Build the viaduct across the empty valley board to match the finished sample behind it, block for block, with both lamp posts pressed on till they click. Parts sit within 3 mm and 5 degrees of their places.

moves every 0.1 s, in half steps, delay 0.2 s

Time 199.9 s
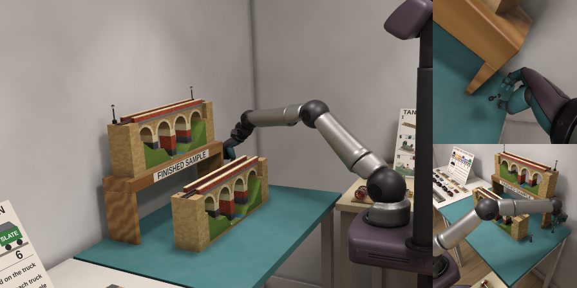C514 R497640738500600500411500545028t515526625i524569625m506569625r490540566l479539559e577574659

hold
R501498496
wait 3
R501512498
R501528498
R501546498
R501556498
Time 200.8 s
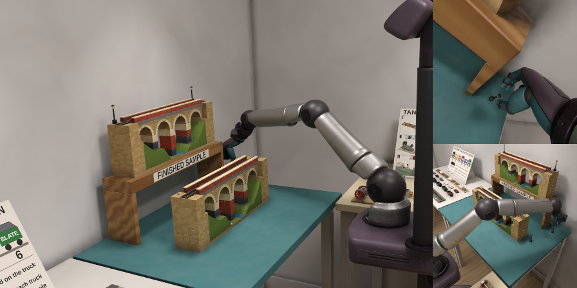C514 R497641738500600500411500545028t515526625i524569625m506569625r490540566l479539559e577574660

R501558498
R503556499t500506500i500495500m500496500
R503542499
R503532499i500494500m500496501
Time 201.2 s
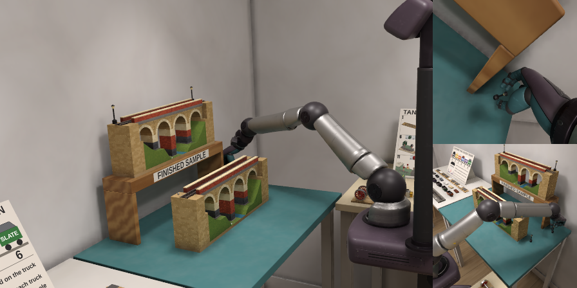C514 R497650737500600500411500545028t515526625i524568625m506569625r490540566l479539559e576577661

R501518498t500505500i500494500m500496500
Rt500505500i500494500m500495500
Rt500505500i500494500m500494500
Rt500505500i500494500m500495500
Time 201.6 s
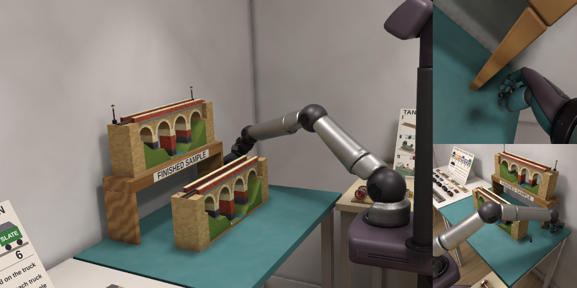C514 R497656738500600500411500545014t515533625i524561626m506563625r490540566l479539559e576578662

Rt500500499i500494500m500499500
Rt500504499i499498499m500498499
Rt501509497i499498498m500496498r500500498l500500499
Rt502513496i498497498m499495498r500500497l501500497
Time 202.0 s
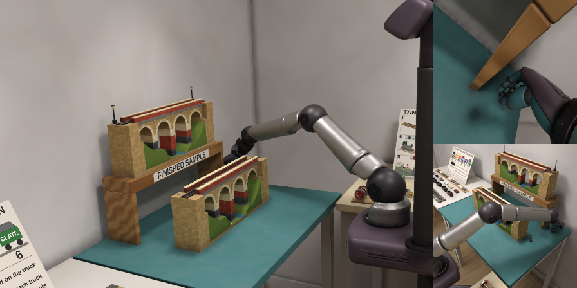C514 R497656738500600500411500545008t515534625i525555626m507560626r490540566l479539559e576578662

Rt501510497i499497499m499496498
R503496499i499496499r500500497l501501497
R503482499m500495498r500500497
R505466497i499495498l500500498
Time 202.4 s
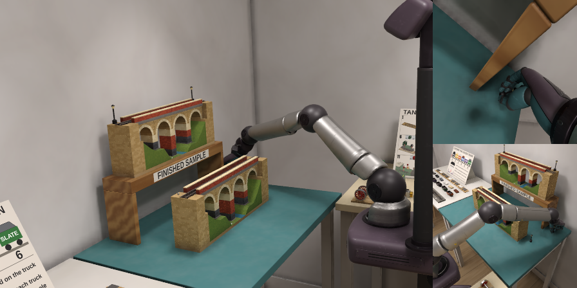C514 R497656738500600500411500545007t515537624i524557626m506559625r490540563l479539557e576578662

R519448494r500500497l500500498
R537438489l500500498
R562428485500502500500r500500497l500501498
R579424478l500501498
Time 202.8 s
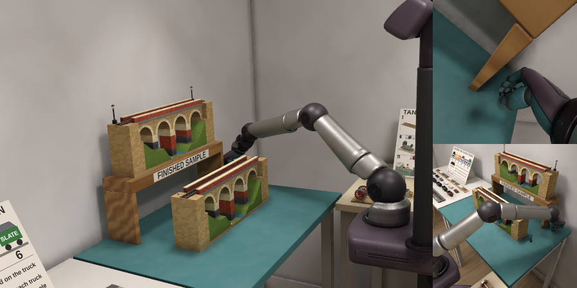C514 R498650737500600500411500545006t515536624i524556625m506559625r491540560l479540554e578574660

R590420471500504500500
R588416462t501510497r499501499l500501499
R573414444498504499500t501512496i499495498m500494497l500501499
R554414425
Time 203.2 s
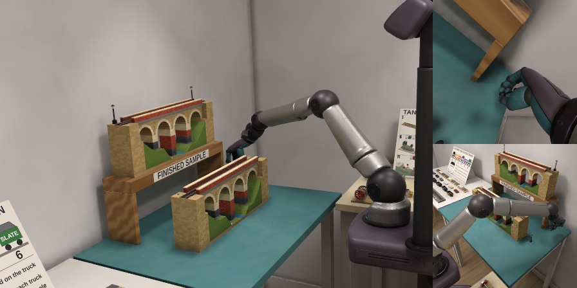C514 R511637734499600500412499547006t515536624i524556625m506559625r491540558l479541552e589560653

R533418408499502497500r500501499
R515422397501502498500m500494498
R498428392500504500500
R489436393r500502499
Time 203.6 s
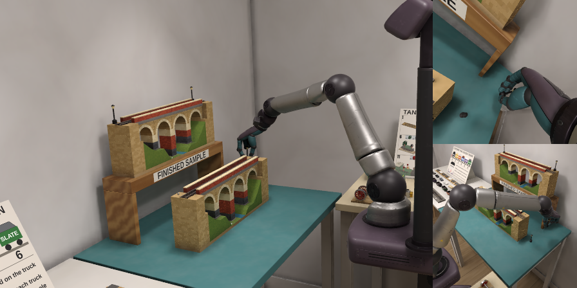C514 R520623721500600500412500548006t515537624i524556625m506559625r490541557l478542551e596548639

R486442401
R487448412499502497500
R490462421
R491478432
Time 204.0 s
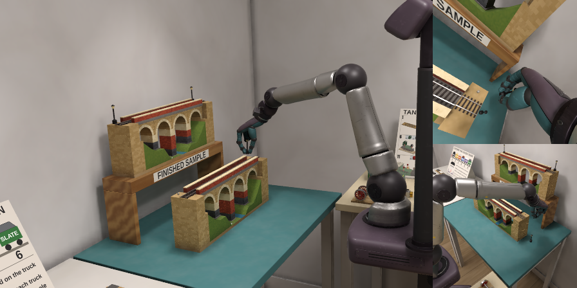C514 R518612703499600500413499550006t515537624i524556625m507559625r490543556l478542551e601541625

R494502454
R497518476
R501522492
hold
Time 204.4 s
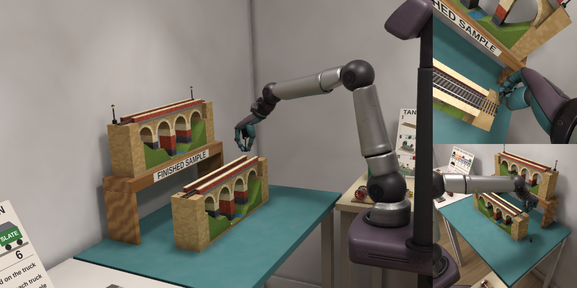C514 R517609692500600500414500550006t515537624i524556625m507559625r490543556l478542551e602539619

hold
hold
hold
hold
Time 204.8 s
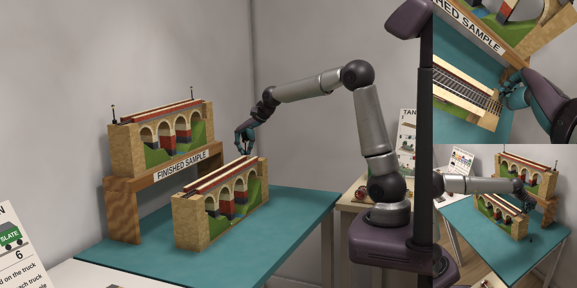C514 R517612692501600500414501550006t515537624i524556625m507559625r490543556l478542551e602539620

hold
R502500501
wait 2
R503500499502500501500t500511497m499493497
R503502497507500498500
R502506494508500496500
R502508494506500496500
R501510498
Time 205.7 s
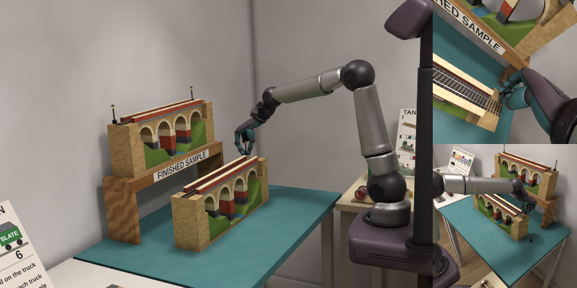C514 R517612692501600502414500550006t515537625i524556625m506559625r490543556l478542551e602539619

R503512499
R502512501
R502512501
hold
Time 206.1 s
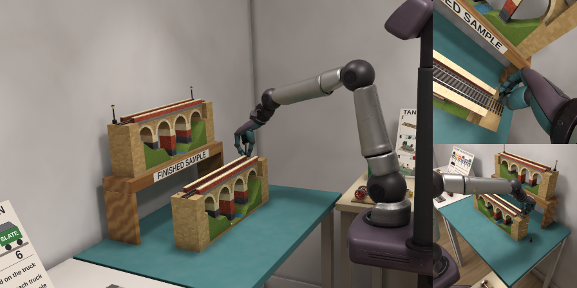C514 R517614691503600504414500550006t515536625i524555625m506559625r490543556l478542551e602539619

hold
R504502501
R504498501
R502496501
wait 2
R504496501t500509497i499497499m500496498
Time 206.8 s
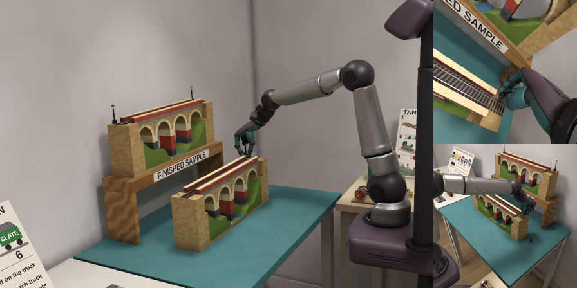C514 R517614691503600503414501550006t515536625i524556625m506559625r490543556l478542551e602539619

R504494501t500503499i500499500m500498499
Rt500499500i500501500m500501500
R502494501t500497500i500503500m500503500
Rt500495500i500505500m500505500
R502494501t500490500i500510500m500509500r500498504l500499504
R503484499t500493500m500505500r500499504l500499503
R503466499i500505500r500498507l501498506
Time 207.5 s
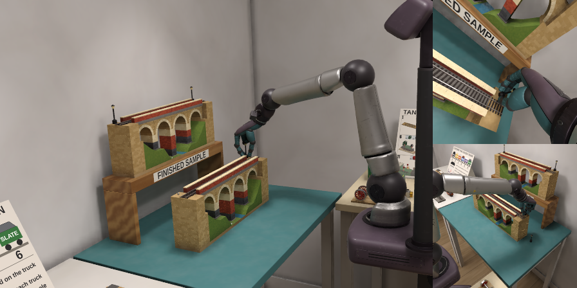C514 R517613692503600504414500550015t515532625i524560625m506563625r490543556l478542551e602539619

R501444496r500499504l500499503
R501430498t500499500i500501500m500501500r500500503l500500503
R508426509r500500502l500500502
R519434525500496500500r500500502l501499502
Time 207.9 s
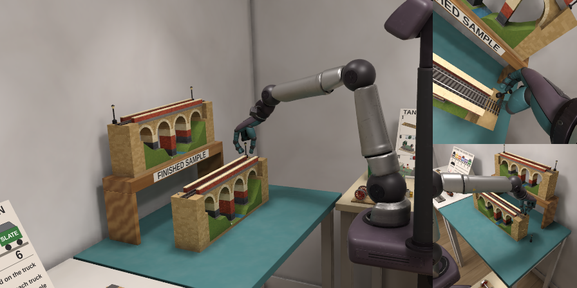C514 R517607691503600504414500550026t515526625i524567625m506567625r490541563l478540557e603539617

R536474545499492502500r500500502l500500501
R548520560497486501500r500500502l500500501
R549568562497484501500
R544594557497480501500r500499501
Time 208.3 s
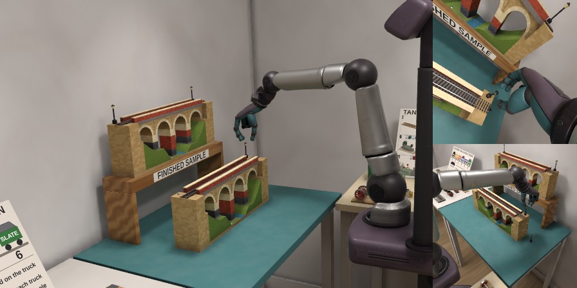C514 R520599696502600504412500548027t515526625i524568625m506568625r490541565l478539559e604539620

R532610542497480503500
R524616529497478503500
R516612516497480503500
R510602508497482501500
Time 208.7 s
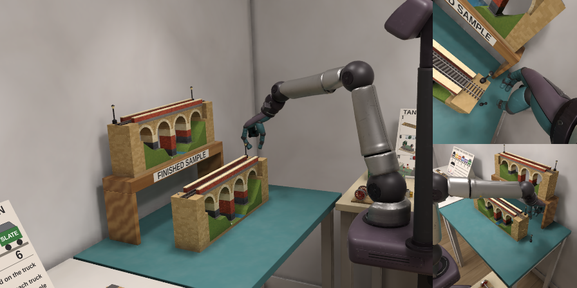C514 R527615705501600502407500537027t515526625i524568625m506568625r490540566l478539559e603542629

R505586504497488501500
R504574501499492502500
R503558499
R503542499500498500500
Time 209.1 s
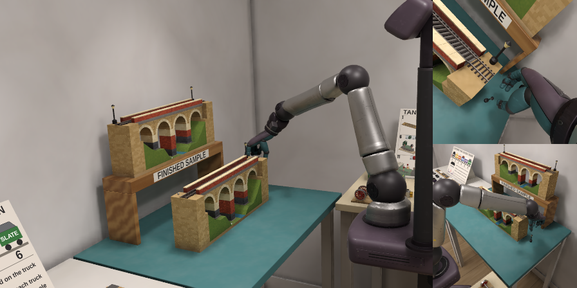C514 R528632707500600500404500528027t515526625i524568625m506568625r490540566l478539559e602546637

R501524498
hold
hold
hold
